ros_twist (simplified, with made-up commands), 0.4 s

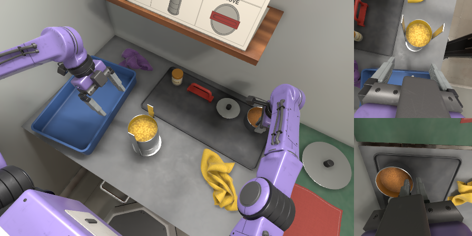R 691 -192 71, 0 1 -100, -96 -27 0, 18. L 411 270 223, 4 -42 -90, -100 -9 0, 94. Base. Camera 219 -79 798, 40 22 -89, 55 -84 4

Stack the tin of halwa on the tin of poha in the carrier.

right_twist: {linear: {x: 0.001, y: 0.001, z: -0.041}, angular: {x: -0.02, y: -0.01, z: -0.02}}
right_gripper: {position: 0.018}
left_twist: {linear: {x: 0.000, y: 0.000, z: 0.000}, angular: {x: 0.00, y: 0.00, z: 0.00}}
left_gripper: {position: 0.094}
cmd_vel: {linear: {x: 0.000, y: 0.000}, angular: {z: 0.000}}
